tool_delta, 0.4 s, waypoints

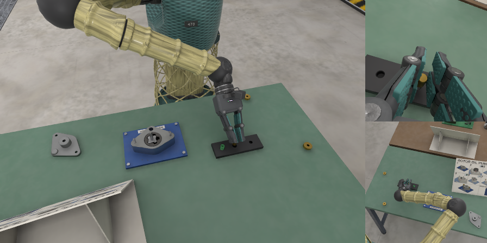R 162 600 417, 21 56 -80, -97 0 -26, 13. Camera 664, -2 78 63, 100 2 0

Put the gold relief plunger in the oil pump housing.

R521613421500500500494
